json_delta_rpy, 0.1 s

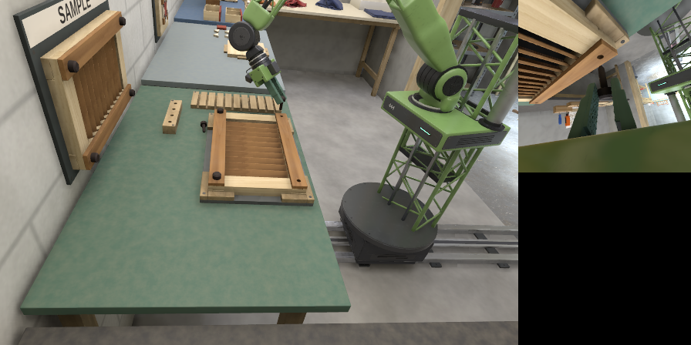R 720 10 101, -48 48 -73, -71 -71 0, 20. Base. Camera 1161 936 564, -31 -74 -60, -94 31 11

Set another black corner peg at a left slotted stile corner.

{"arm": {"position": {"x": -1.2, "y": 1.0, "z": -0.8}, "grip": 0.00}}
